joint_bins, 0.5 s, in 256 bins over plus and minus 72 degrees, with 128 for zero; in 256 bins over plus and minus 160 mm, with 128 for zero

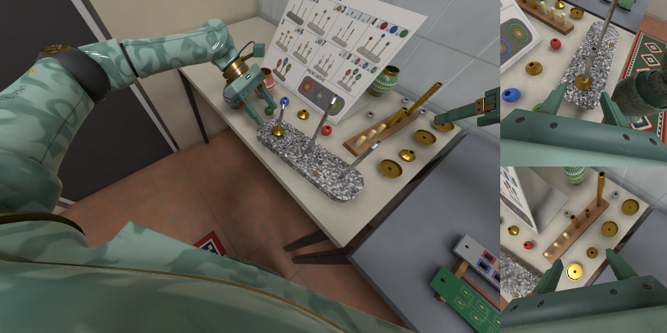R joints 113 67 -88 108 108 -87 -127, 583 -325 168, 46 12 -88, 26 -96 1, 80. L joints 95 39 -86 80 151 -80 127, 565 97 81, -18 -71 -68, -96 28 -4, 64. Torso joints 208. Base. Head 19 60. Camera 189 22 424, 48 16 -86, 32 -95 0

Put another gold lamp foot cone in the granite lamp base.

128 128 128 128 128 128 128 185 137 128 134 132 112 113 99 148 128 128 128 128 128 128
